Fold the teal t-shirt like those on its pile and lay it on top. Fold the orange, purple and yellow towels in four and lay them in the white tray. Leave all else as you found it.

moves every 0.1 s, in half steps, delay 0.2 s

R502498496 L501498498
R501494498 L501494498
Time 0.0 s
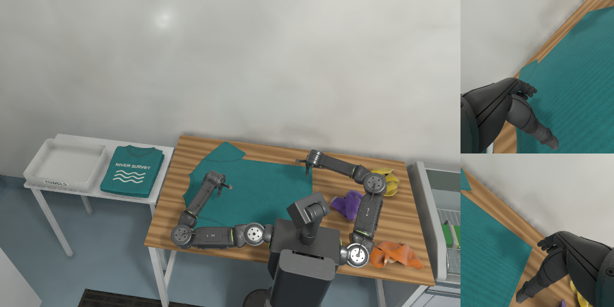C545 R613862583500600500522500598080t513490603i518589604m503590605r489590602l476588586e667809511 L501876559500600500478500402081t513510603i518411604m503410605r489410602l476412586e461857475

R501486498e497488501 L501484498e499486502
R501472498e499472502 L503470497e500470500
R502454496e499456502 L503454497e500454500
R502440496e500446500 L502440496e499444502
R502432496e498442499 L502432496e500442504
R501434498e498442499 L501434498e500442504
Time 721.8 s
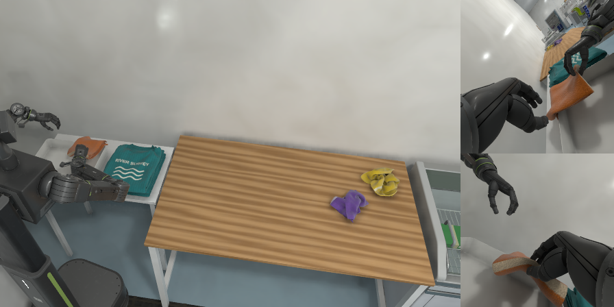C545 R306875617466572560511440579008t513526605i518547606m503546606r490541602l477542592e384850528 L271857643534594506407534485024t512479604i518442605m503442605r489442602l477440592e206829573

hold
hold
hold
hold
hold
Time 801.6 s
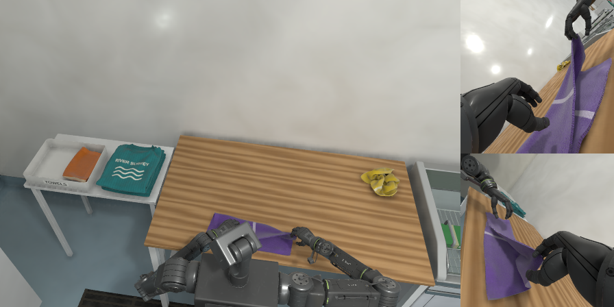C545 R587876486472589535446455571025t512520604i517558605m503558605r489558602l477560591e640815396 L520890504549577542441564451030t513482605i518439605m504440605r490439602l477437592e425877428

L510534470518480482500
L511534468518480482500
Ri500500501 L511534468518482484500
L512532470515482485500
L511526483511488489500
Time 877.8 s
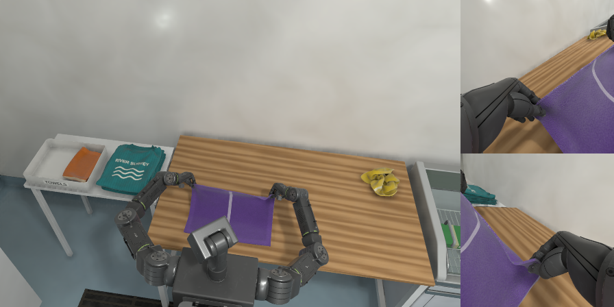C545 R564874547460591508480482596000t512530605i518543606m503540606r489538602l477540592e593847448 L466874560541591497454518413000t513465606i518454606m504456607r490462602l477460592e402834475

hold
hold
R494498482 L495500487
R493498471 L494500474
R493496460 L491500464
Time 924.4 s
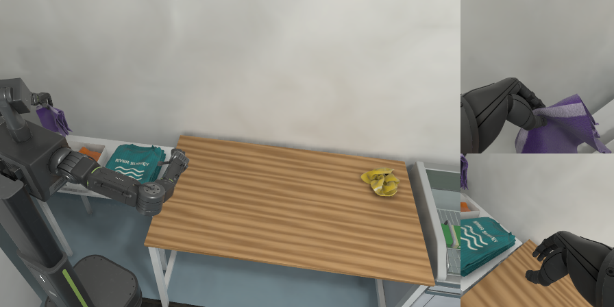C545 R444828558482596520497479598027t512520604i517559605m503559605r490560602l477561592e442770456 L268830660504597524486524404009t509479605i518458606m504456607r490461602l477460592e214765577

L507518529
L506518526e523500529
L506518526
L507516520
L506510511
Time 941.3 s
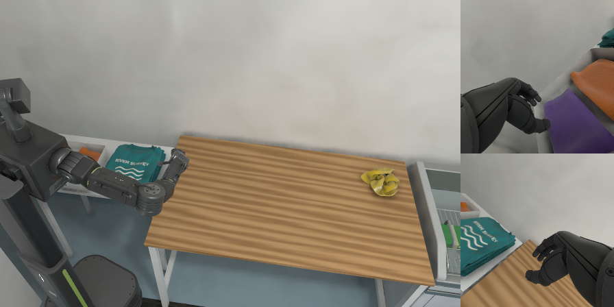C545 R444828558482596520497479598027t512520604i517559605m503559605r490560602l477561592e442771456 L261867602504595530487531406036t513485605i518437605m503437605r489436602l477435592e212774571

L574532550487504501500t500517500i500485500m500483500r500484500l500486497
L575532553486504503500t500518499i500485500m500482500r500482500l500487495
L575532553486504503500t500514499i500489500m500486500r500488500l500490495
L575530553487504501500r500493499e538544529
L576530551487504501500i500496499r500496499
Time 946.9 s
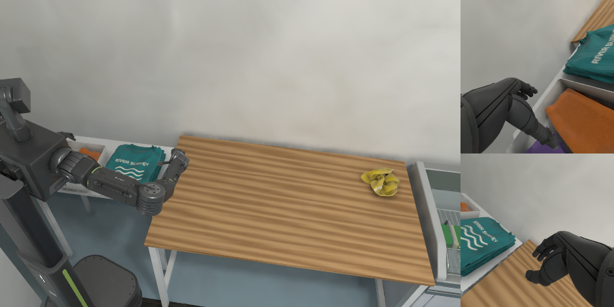C545 R444828558482596520497479598027t512520604i517559605m503559605r490560602l477561592e442770456 L296862616508599515454517413081t513510603i518412605m503410606r489410602l477414587e220783579

L590450524496532494500t500485501i500512501m500511500r500513500l500510504
L600444526496536494500t500488500i500512500m500512500r500513500l500508503
L601440527495536491500t500495500i500506500m500511500r500506500l500504501e528490536
L603440528495536491500t500497500m500505500r500506500e536486543
L602440525495536491500t500498500m500500501l499500499e538484544
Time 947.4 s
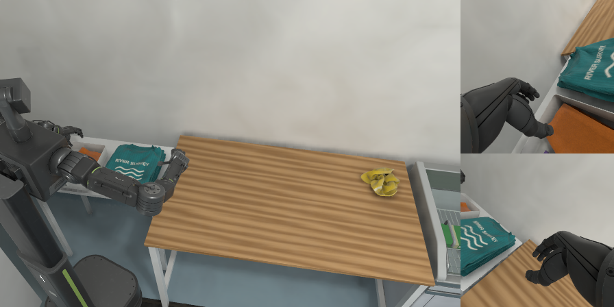C545 R444828558482596520497479598027t512520604i517559605m503559605r490560602l477561592e442770456 L309854620513599511440516422055t513493605i518427606m503424605r489426602l477427592e223784583

L601440527495538491500t500493500i500503500m500499500l499498499
L602440525495538491500t500499500i500502500m500502500l499496499
L602440525495538491500t500495499i500504500l499497499
L603442523495536491500t500503500i500499500l499498499
L603442523495536491500i500499500l499498499
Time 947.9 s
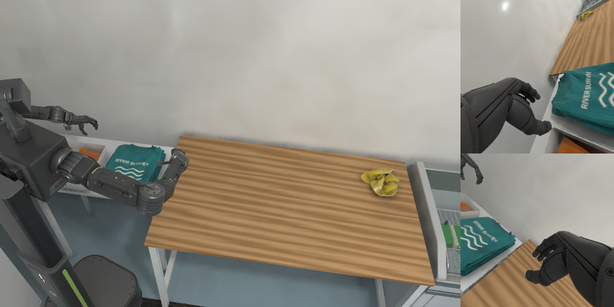C545 R444828558482596520497479598027t512520604i517559605m503559605r490560602l477561592e442770456 L330842626520598502422517439047t513489605i518431605m503428605r489429602l477430593e234783593

L603440523495536491500m500501500
L597444521497536492500l500497499
L571458512498526495500
L540476502
hold
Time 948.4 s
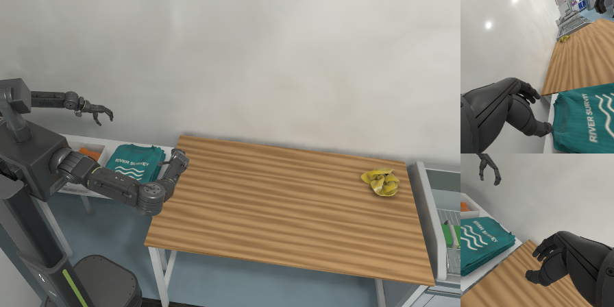C545 R444828558482596520497479598027t512520604i517559605m503559605r490560602l477561592e442770456 L350830632525597493411520460048t513491605i518430605m503430605r489429602l478431593e249779603

L505498493
hold
hold
B497496500
B490487500
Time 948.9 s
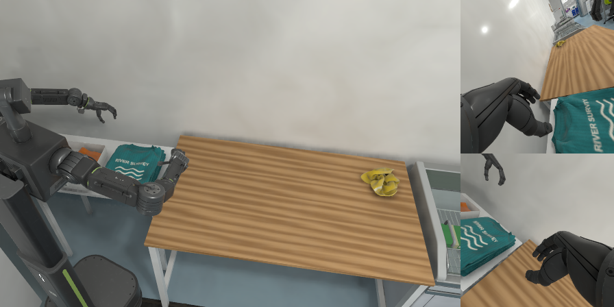C545 R444828558482596520497479598027t512520604i517559605m503559605r490560602l477561592e442770456 L353828632525596492409521463048t513491605i518430605m503430605r489429602l478431593e254777605

L503500488500500500500 B480475500
B472465500
B470460501
R496498474 L496496479 B471462503
B476472500
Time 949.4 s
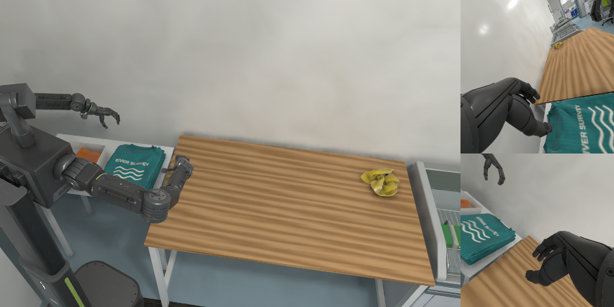C545 R452828545482596520498480598027t512520604i517559605m503559605r490560602l477561592e446768443 L360828619525596491409521464048t513491605i518430605m503430605r489429602l478431593e257777594

L483514525 B487487499
R483502536 L482516534 B495496500
R487502531 B493494501
R497504512500500500500 L499504508 B486483504
B478471506
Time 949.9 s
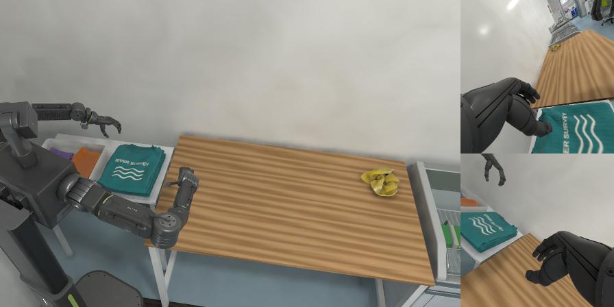C545 R455828531482596520497479598026t512520604i517559605m503559605r490560602l477561592e453771430 L364828606526596492409521463049t513491605i518430605m503430605r489429602l478431593e262778578

B471462508
B465456509
B462452511
B461450512
B462451512
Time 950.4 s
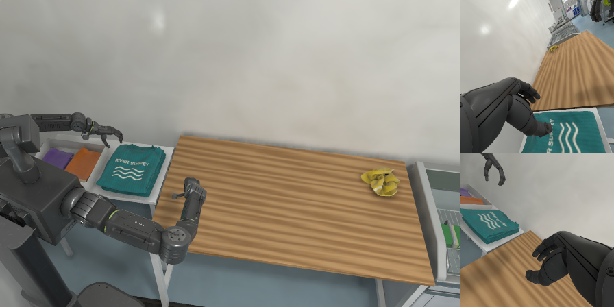C545 R464828512481596520494479598027t512520604i517559605m503559605r490560602l477561592e463771414 L371827583525596493410521461049t513491605i518430605m503430605r489429602l478431593e268777557

B464454511
B467458509
B472464508
B478471506
B485481504
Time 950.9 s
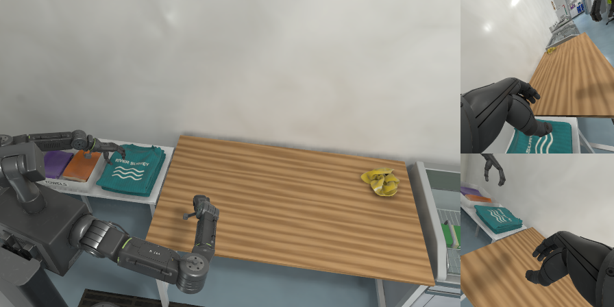C545 R476828489480596519490479597027t512520604i517559605m503559605r490560602l477561592e478772390 L379828557526596494412521457049t513491605i518430605m503430605r489429602l478431593e278778525

B493491502
B499497501
B502496500
B503491500
B504486500
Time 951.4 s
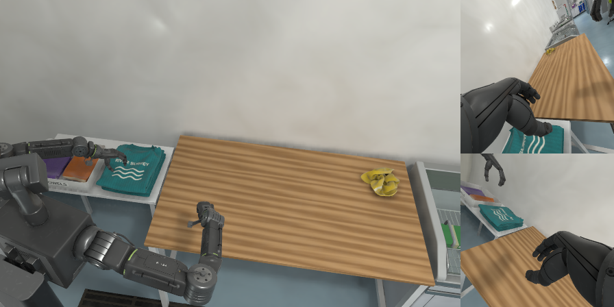C545 R479828484480596519489479597027t512520604i517559605m503559605r490560602l477561592e484772382 L382828550526596494413521456049t513491605i518430605m503430605r489429602l478431593e282778514

B505482500
B506478500
B507474500
B508470500
B510467500
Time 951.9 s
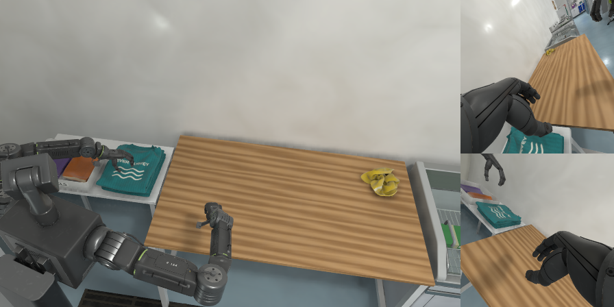C545 R489828482480596519489479597027t512520604i517559605m503559605r490560602l477561592e493772381 L391828548526596494413521456049t513491605i518430605m503430605r489429602l478431593e291778513

B511463500
B512459500
B513456500
B514453500
B514450500
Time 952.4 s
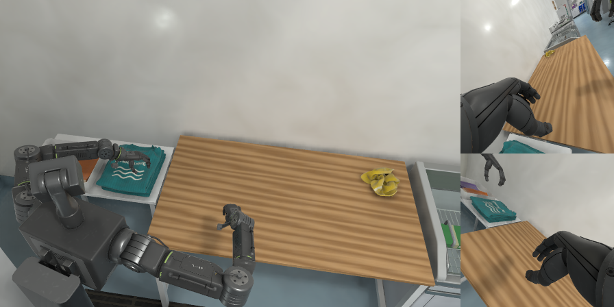C545 R509828480480596518489479597027t512520604i517559605m503559605r490560602l477561592e512772379 L412828546526596494413521456049t513491605i518430605m503430605r489429602l478431593e310778510

B515447500
B516445500
B517443500
B517441500
B518438500
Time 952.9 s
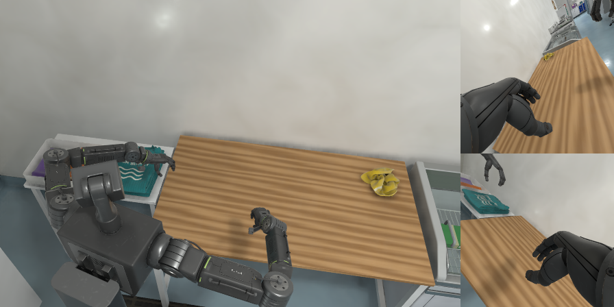C545 R539828476480596519489479597027t512520604i517559605m503559605r490560602l477561592e541772375 L442828543526596494413521456049t513491605i518430605m503430605r489429602l478431593e339778507

B518437500
B518436500
B519435499
B519434499
B519434500
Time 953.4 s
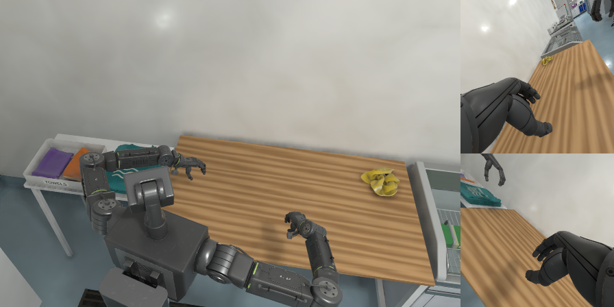C545 R574828472480596519489479597027t512520604i517559605m503559605r490560602l477561592e576772371 L477828538526596494413521456049t513491605i518430605m503430605r489429602l478431593e374778502

B519434500
B520434500
B520434500
L487498495 B519435500
B518436500
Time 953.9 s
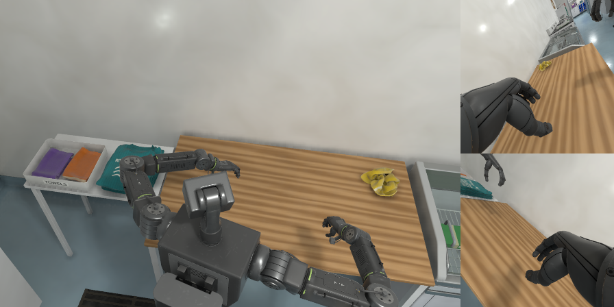C545 R614829468480596519489479597027t512520604i517559605m503559605r490560602l477561592e614771366 L517828534525597494412520456049t513491605i518430605m503430605r489429602l478431593e411778498

B518438500
B517439500
B517441500
R492504518 B517443500
R492502508 B517445500
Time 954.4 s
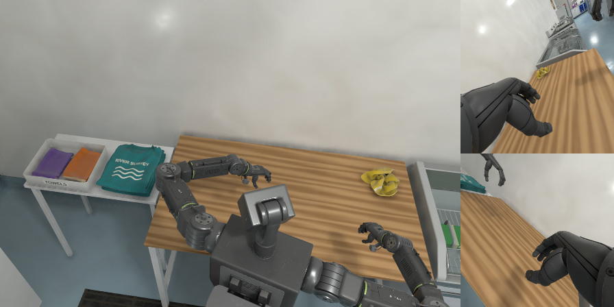C545 R648828461480596519489478597027t512520604i517559605m503559605r490560602l477561592e650771361 L551828528526596494413521456049t513491605i518430605m503430605r489429602l478431593e445777492

R489500500 L495498496 B515447500
R487498499 B514450500
B514454500
R494498493500500500500 B513457500
B511460500
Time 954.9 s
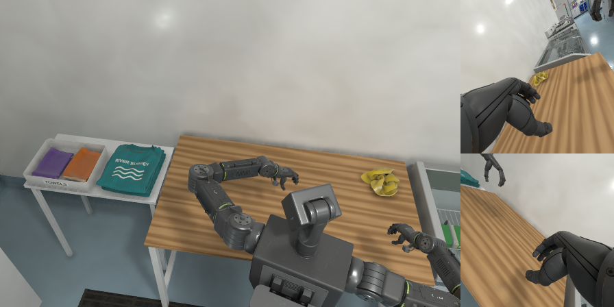C545 R678828460480596519489479597027t512520604i517559605m503559605r490560602l477561592e681770357 L581829526526596493413521456049t513491605i518430605m503430605r489429602l478431593e476777488

R504500486 B510463500
B509467500
B508471500
B508475500
B507479500
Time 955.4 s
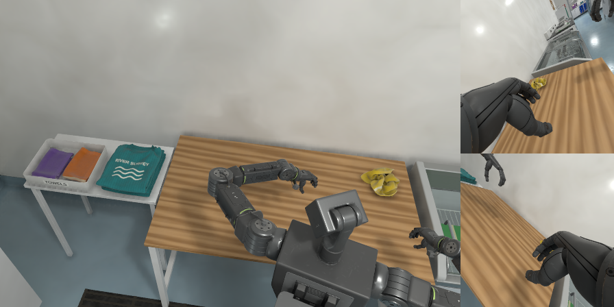C545 R698828455480596519489479597027t512520604i517559605m503559605r490560602l477561592e703771355 L601828521526596494413521456049t513491605i518430605m503430605r489429602l478431593e500777486

B505483500
B504487500
R492494492 B503491500
hold
hold
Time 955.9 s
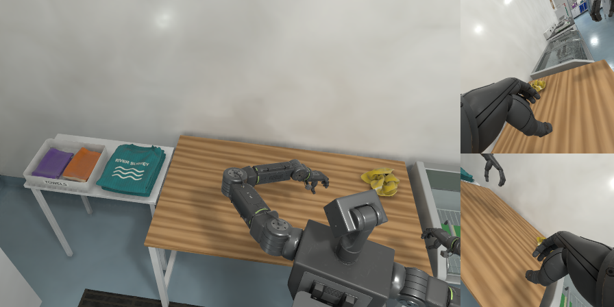C545 R709829455480596519489479597027t512520604i517559605m503559605r490560602l477561592e714771353 L612828521526596494413521456049t513491605i518430605m503430605r489429602l478431593e512777485

hold
hold
hold
hold
hold
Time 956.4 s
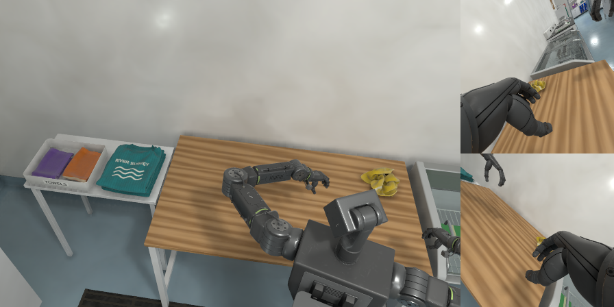C545 R709829455480596519489479597027t512520604i517559605m503559605r490560602l477561592e715771353 L612828522526596494413521456049t513491605i518430605m503430605r489429602l478431593e513777486

hold
hold
R495496502 L496498500i500501500m500501500r500501500l499496499
R482486523503504497500t500494500i500506500m500506500r500506500l500506500 L491492505506494496500r500505500l499499499
R469474548507508494500t500491500i500509500m500509500r500509500l500507500 L485484511511490494500t500491500i500505500m500502500l499502499
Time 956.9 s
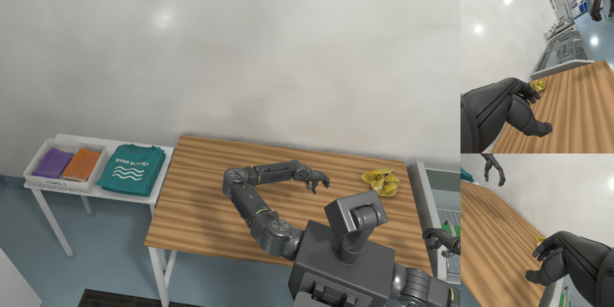C545 R710829455480596519489479597027t512520604i517559605m503559605r490560602l477561592e715771353 L613828522526596494413521456048t513491605i518430605m503430605r489429602l478431593e513777486

R458464569509512493500i500508500m500508500 L480480516515486491500t500498500i500502500m500502500r500502500l499496499
R452458578511514494500r500504500l500504500 L477478519515484489500t500495500i500503500r500501500l499500498
R451456581512514492500 L477478519516482487500t501485497i500509499m500507499l500501499
R453454582512514492500 L476478520516482487500t500497500i500502500m500501500l500502499
R453454582512514492500 L479478519518482488500t500503500m500501500l500501500
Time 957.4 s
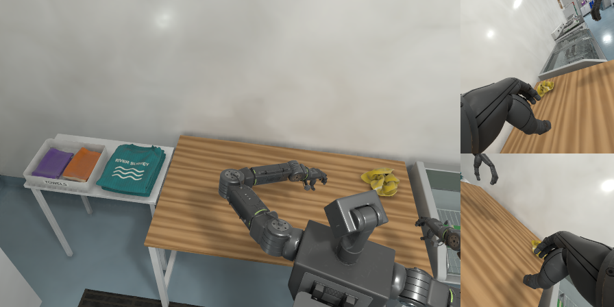C545 R703823466484596524494475597043t512511604i517568606m503568605r490568602l477569592e715779358 L610825525531595504417529451041t513487605i518434605m503432605r489434602l477430592e510777484

R453456582512514492500 L479478519517482490500i500496500
R453456582512514492500 L479478519517482490500i500498500
R453458582512514492500 L476478520517482490500t500502500
R453456582512514492500 L477480519518484488500
R451456581512514492500 L477480519518484488500
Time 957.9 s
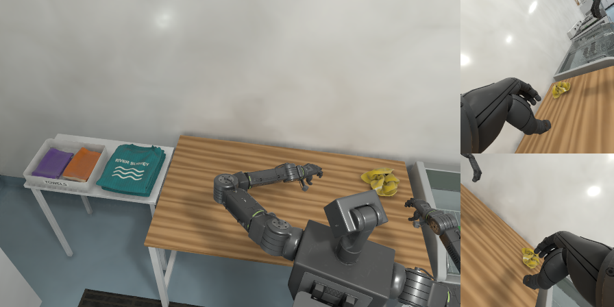C545 R695816482492595531501469595044t512511604i517568606m503568605r490568602l477570592e713792373 L606821529536592517426540446039t513486605i518435605m503435605r489434602l477432592e504780480

R451456581512514492500 L479480519516482487500
R452458580512514492500 L479478519515482489500
R452458580512514492500 L479478519517482490500
R453460576512512492500 L482480518517484490500
R467468553509510493500 L486486512512488492500
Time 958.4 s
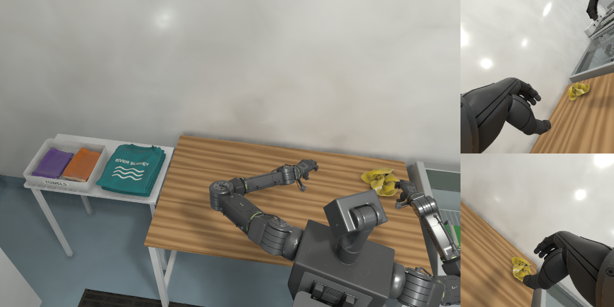C545 R685806501501592540509461591044t512511604i517568606m503568605r490568602l477570592e706801393 L602817535540585534437553443040t513487605i518435605m503435605r489434602l477432592e501785476

R481482529
hold
hold
hold
hold
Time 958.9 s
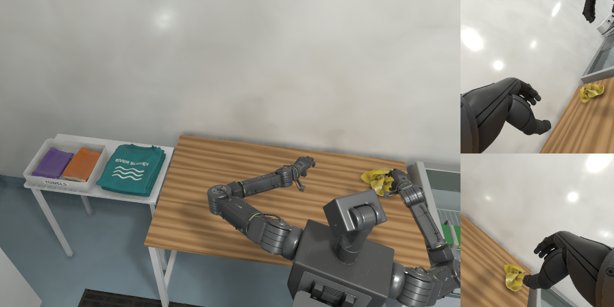C545 R680802511506590543512456589044t512511604i517568606m503568605r490568602l477570592e700802406 L599814537542581542443559442040t513487605i518435605m503435605r489434602l477432592e500789474

hold
L498498499
R502498496 L496498498
R502498494
hold
hold
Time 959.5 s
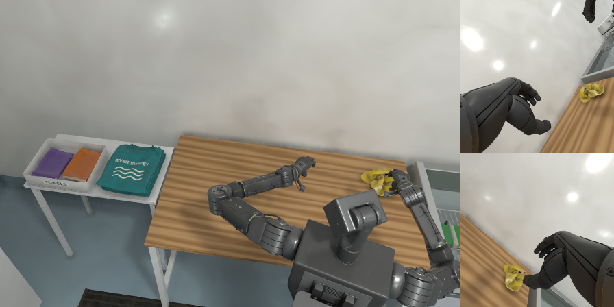C545 R680802511506590544512456589044t512511604i517568606m503568605r490568602l477570592e700802406 L599814537541581542443559442040t513487605i518435605m503435605r489434602l477432592e500789474

hold
hold
B502499499
B508497498
B516495496
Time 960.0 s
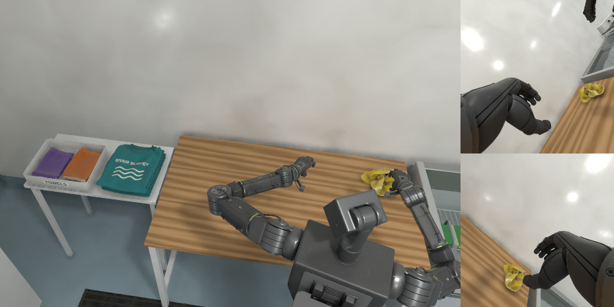C545 R680802510506590544512456589044t512511604i517568606m503568605r490568602l477570592e700802405 L599814537541581542443559442040t513487605i518435605m503435605r489434602l477432592e500789473

B524492494
B532489491
B539487490
B544485488
B548483487
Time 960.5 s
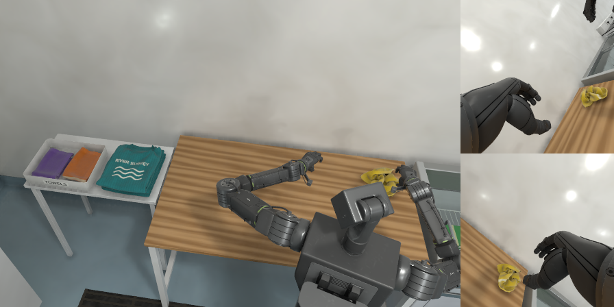C545 R692801517507590544514456589044t512511604i517568606m503568605r490568602l477570592e708802411 L611814546543581541442559444040t513487605i518435605m503435605r489434602l477432592e509789483

B550482486
B552482486
B552482486
B550483487
B547484487
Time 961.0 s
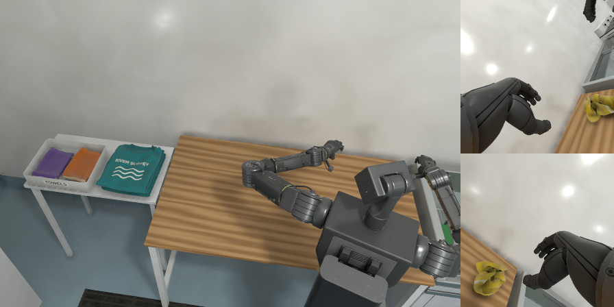C545 R719802533509590543519456588044t512511604i517568606m503568605r490568602l477570592e728802425 L640814566544581538439559447040t513487605i518435605m503435605r489434602l477432592e533789507

B543485488
B538487490
B532489492
B524492494
B516495496
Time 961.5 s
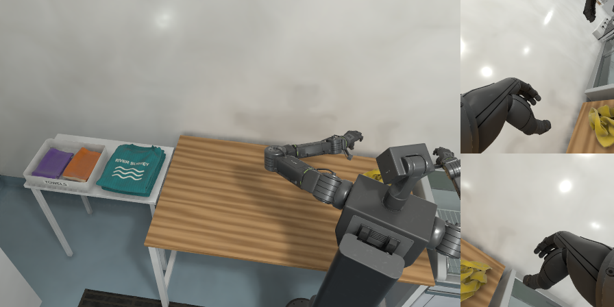C545 R743802546511590543523456587044t512511604i517568606m503568605r490568602l477570592e748802438 L665814582546581536437559449040t513487605i518435605m503435605r489434602l477432592e557789529

B508498498
hold
hold
hold
hold
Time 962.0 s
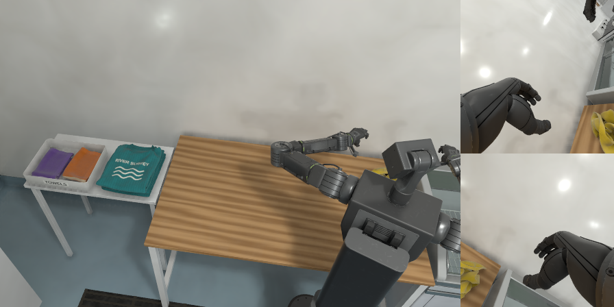C545 R748802548512590543523456587044t512511604i517568606m503568605r490568602l477570592e755802442 L671814586546581536436559450040t513487605i518435605m503435605r489434602l477432592e564788535

hold
R503502499
R500504496e499506502 L499504497e502506501
R498514495e499516502 L498514495e502516501
R498526495e499528502 L498526495e502530501
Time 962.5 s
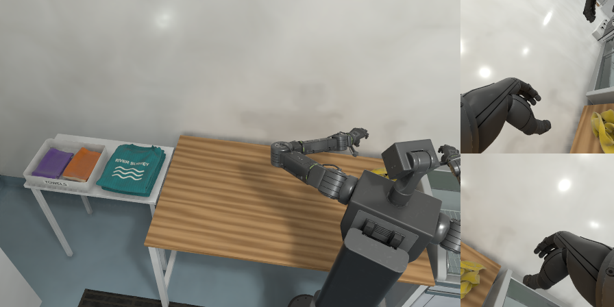C545 R748802549512590542524456587044t512511604i517568606m503568605r490568602l477570592e754802442 L671814586546581536436559450040t513487605i518435605m503435605r489434602l477432592e564789535

R499538497e498540504 L499540497e504542502
R501552498e499550502 L501552498e504552502
R500562500e497558501 L501562498e503560499
R499564497e498558499 L499562497e503560499
R499558497e497556501 L499558497e503558499
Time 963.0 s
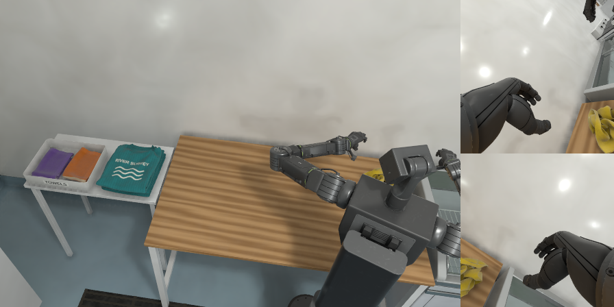C545 R748809548512590542523456587044t512511604i517568606m503568605r490568602l477570592e754808442 L671822586546581536436559450040t513487605i518435605m503435605r489434602l477432592e564795535

R500554496e499554502 L499554497e502556501
R499552497e499554502 L499554497e504556502
R499552497e499554502 L499552497e502554501
R501552498e499554502 L499552497e502554501
R499552497e499554502 L499550497e502554501
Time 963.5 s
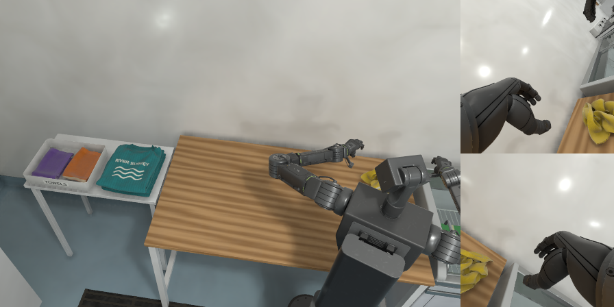C545 R748821548512590542523456587044t512511604i517568606m503568605r490568602l477570592e754820441 L671834586547581536436559450040t513487605i518435605m503435605r489434602l477432592e564806535

R499550497e501554503 L499550497e502554501
R499552497e501554503 L499552497e504554502
R499554497e499556502 L499554497e504556502
R501554498e499556502 L499554497e504556502
R501554498e499556502 L501554498e504556502
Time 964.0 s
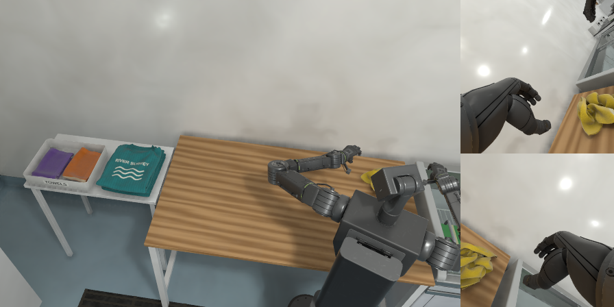C545 R748832548512590542523456587044t512511604i517568606m503568605r490568602l477570592e754831441 L671845586546581536436559450040t513487605i518435605m503435605r489434602l477432592e564817535

R499554497e499556502 L501554498e504556502
R499554497e499554502 L502554496e504556502
R499552497e499554502 L500552496e502554501
R499550497e499552502 L499550497e502554501
R500550496e499552502 L499550497e502552501
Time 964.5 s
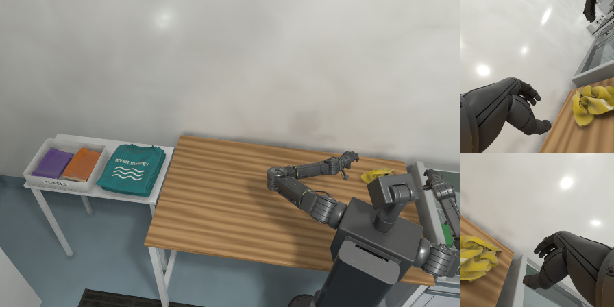C545 R748844548512590542523456587044t512511604i517568606m503568605r490568602l477570592e754842442 L671856586546581536436559450040t513487605i518435605m503435605r489434602l477432592e564829535

R499550497e499552502 L499550497e502552501
R501550498e499552502 L499550497e502552501
R501550498e499552502 L499550497e502552501
R501546498e501550503 L499546497e501550503
R499538497e502548505 L501538498e500546504
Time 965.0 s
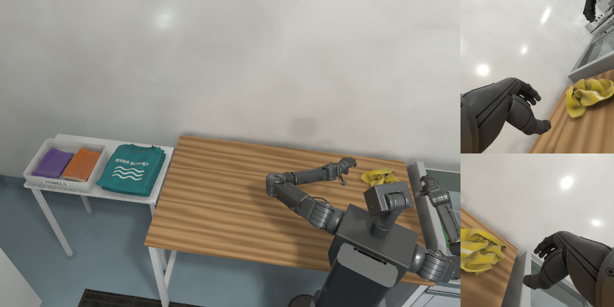C545 R748854548512590542523456587044t512511604i517568606m503568605r490568602l477570592e754853441 L671867586546581536436559450040t513487605i518435605m503435605r489434602l477432592e564839535

R499526497e502536505 L501526498e502534505
R499514497 L501514498
hold
hold
hold
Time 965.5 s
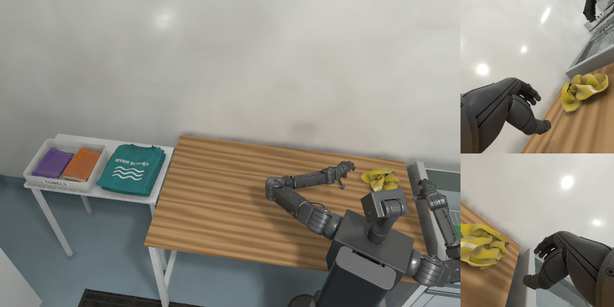C545 R748861548512590542523456587044t512511604i517568606m503568605r490568602l477570592e754861442 L671873586546581536436559450040t513487605i518435605m503435605r489434602l477432592e564847535

L510512506501504498500t500503500i500497500m500497500r500497500l500498500
L521524517501506498500t500504500i500495500m500496500r500496500l500496500
L529532525503508497500t500504500i500496500m500496500
L532534526503510497500
L534536527503510497500
L535536525503510497500
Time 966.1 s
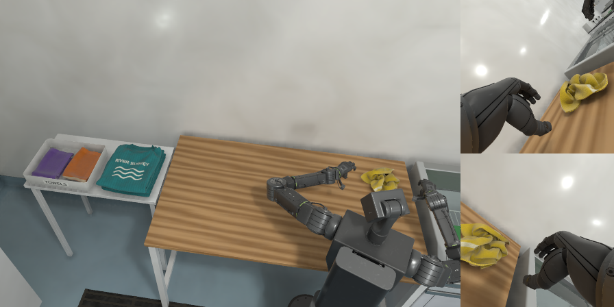C545 R748861548512590542523456587044t512511604i517568606m503568605r490568602l477570592e754862442 L674876588548580535436560452046t513490605i518431605m503431605r489431602l477429592e567849536

L534534527502510494500
L534536527502510494500
L534534527502510496500
L534534527503510497500
L534534527503510497500
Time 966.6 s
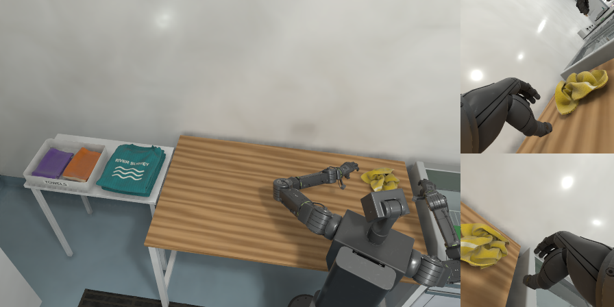C545 R748861548512590542523456587044t512511604i517568606m503568605r490568602l477570592e754862442 L681884594553578533434562458048t513491604i518431605m503430605r489430602l477428592e575853538

L534536527503510497500
L534536527503510497500
L532532526503510497500
L528528520502508496500
L524520516
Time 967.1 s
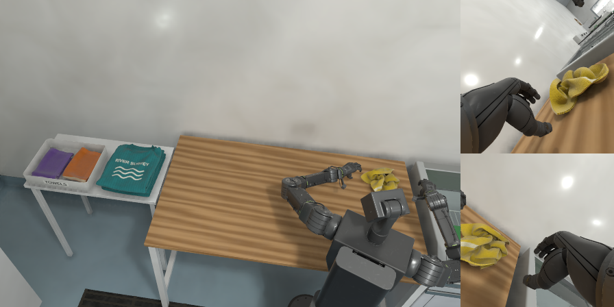C545 R748861548512590542523456587044t512511604i517568606m503568605r490568602l477570592e754862442 L688891600557576530432564464048t513491604i518431605m503430605r489430602l477428592e586854541

L521516511501504498500
L520514510
L518514510503502499500
L518514508
L518516508501502498500
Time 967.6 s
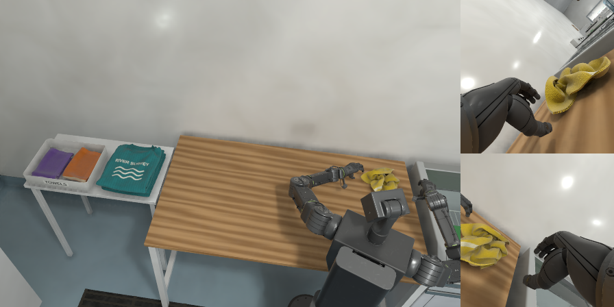C545 R748861548512590542523456587044t512511604i517568606m503568605r490568602l477570592e754862442 L694896604560575528432566468048t513491604i518431605m503430605r489430602l477428592e595854543

L518516508
L518514508
L516512509500502500500
L513508505
hold
